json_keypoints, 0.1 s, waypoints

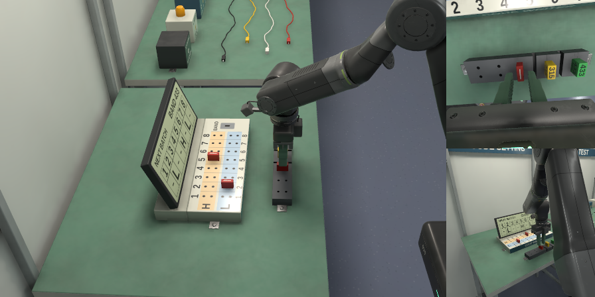R 493 -268 67, 0 0 -100, -5 -100 0, 24. Base. Camera 544 747 947, 7 -77 -64, -100 -4 -7
{"arm": {"points": [493.2, -268.1, 186.6, 494.5, -246.4, 66.5, 492.3, -290.0, 66.6]}, "base": [0.0, 0.0, 0.000]}

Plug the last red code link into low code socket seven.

{"arm": {"points": [493.9, -267.9, 170.6, 495.1, -245.8, 50.7, 492.7, -289.4, 50.6]}, "base": [-0.5, 0.6, 0.000]}
